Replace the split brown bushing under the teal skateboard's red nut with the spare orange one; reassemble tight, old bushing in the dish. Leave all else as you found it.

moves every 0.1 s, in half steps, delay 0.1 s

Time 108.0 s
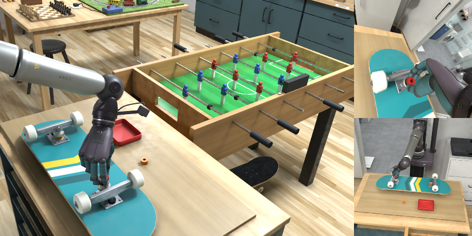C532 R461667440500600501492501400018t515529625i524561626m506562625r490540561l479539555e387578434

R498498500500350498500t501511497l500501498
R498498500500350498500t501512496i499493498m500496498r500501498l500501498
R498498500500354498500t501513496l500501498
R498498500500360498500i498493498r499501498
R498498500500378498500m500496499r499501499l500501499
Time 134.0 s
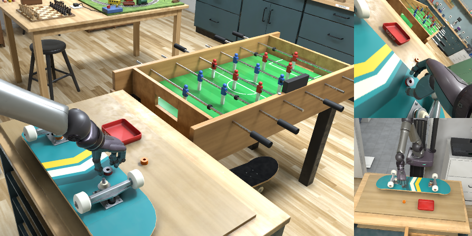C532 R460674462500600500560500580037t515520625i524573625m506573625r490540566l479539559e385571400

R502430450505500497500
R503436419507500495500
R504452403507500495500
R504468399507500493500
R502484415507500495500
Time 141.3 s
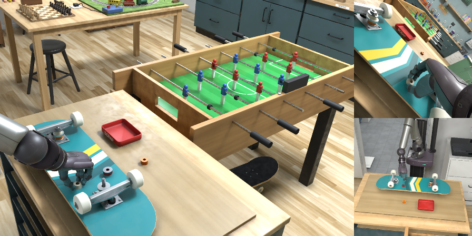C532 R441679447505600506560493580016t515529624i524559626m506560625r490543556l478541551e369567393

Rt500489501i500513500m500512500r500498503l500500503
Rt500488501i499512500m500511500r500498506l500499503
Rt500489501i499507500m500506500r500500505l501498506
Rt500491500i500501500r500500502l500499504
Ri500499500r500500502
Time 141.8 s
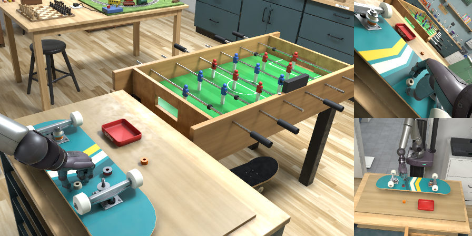C532 R441679447505600506560493580038t515518624i524572625m506572625r490542562l478540556e369567393

R500498498r500500502l500500502
R500482498r500500502
R500462498502504500500t500498501r500500502
R507442493502518500500t500502501l501500501
R514430488502534502500t500508500
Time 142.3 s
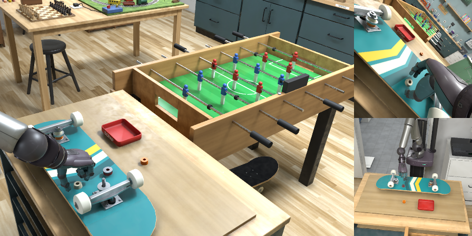C532 R441676447505600506561492579042t515514624i524571625m506571625r490541564l478540558e367567395

R521438485499548504500r500499501
R523452484499558504500l500499501
R525464482499562504500t500502500r500499501
R528470480501564504500
R525476482501560504500
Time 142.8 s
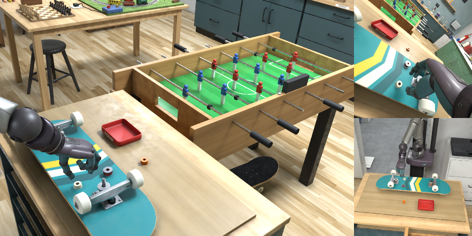C532 R445666444504600504583495555034t515522624i524571625m506571625r490540566l479539560e354565404

R525482484501556504500
R523486484502554502500
R523486484500554502500
R525486482500558502500
R528488480500562502500
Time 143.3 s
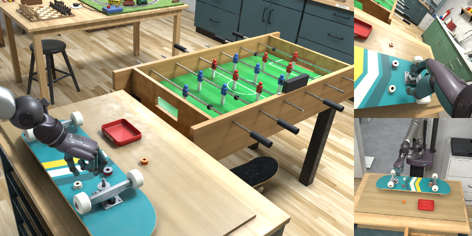C532 R450663441502600504598497517034t515523624i524571625m506571625r490540566l478539560e353565405

R532488479500566502500
R534490477498572502500
R541490472498588502500
R546492467498604502500
R550496466496610501500
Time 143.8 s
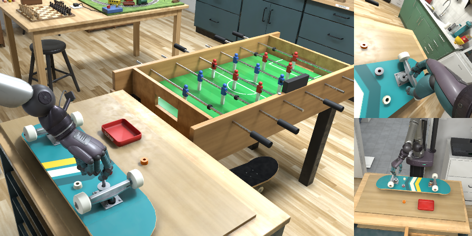C532 R457661436501600502594500466034t515523624i524571625m506571625r490540566l478539560e363565403

R546500469496604501500
R536506476496584501500
R523510482498560500500
R512508490498534500500
hold
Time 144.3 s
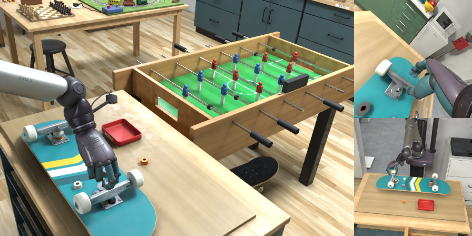C532 R464662432500600500564500423034t515523624i524571625m506571625r490540566l478539560e381570404

hold
hold
hold
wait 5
R498512498t500505500i500495500m500495500
R497526495500498500500t500504499i500498499m500498499l500500499
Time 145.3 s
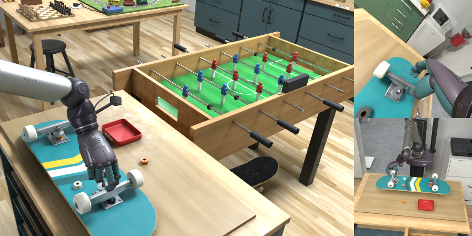C532 R464662432500600500562500421033t515523624i524571625m506571625r490540566l478539560e382570405

R497538495t500504500i500497500m500496500
R496542497t500505499i500497499m500498499
R498536498t500501500i500499500m500498500l501500500e523510496
R498528500t500504499i500498499m500498499r500500499
R498518500t500498501i500502501m500501501r500500501
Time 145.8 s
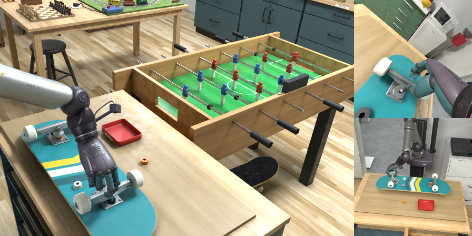C532 R464669431500600500563500422022t515529624i524566625m506566625r490540566l479539559e386572404

Rt500504499i500499500m500499500r500500499
Rt501510497i499495499m500495498r500500497l500500498
Rt500498500i500500501m501500500r500500501l500501500
Rt499494502i500502501r500500501l500500501
Rt499492502
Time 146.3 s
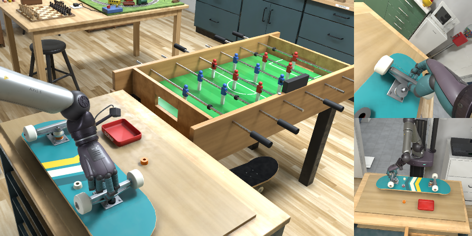C532 R464671431500600500562500422018t516532623i523565625m506565624r490540565l479539559e386572404

Rt500497501m500501501
hold
Rt500506500i500494500m500495500
hold
Rt500506500i500494500m500495500
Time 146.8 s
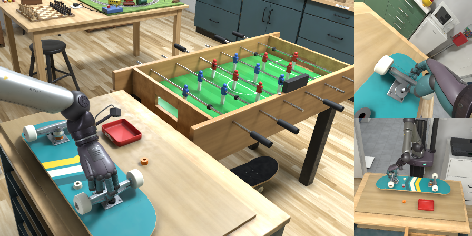C532 R464671431500600500562500422017t515531625i524562626m507563625r490540566l479539560e386572404

Rt500505500i500494500m500495500
Rt500505500i500499500m500495500
Rt500505499i500497499m499498499
Rt501513495i499493497m499495497r500500498l500501498
Rt502520492i498489496m499492495r500500497l501500497
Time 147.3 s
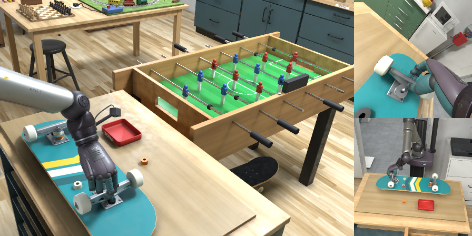C532 R464671431500600500562500422012t515533625i524560626m506560626r490540566l479539559e386572404

R498498498t502522491i498489495m499490495r500500497l501500497
R498490498i498488496r500500497l501501497
R498480498r500500497l500500498
R500466498m500490496r500500497l500500498
R498454498r500500497l500500498
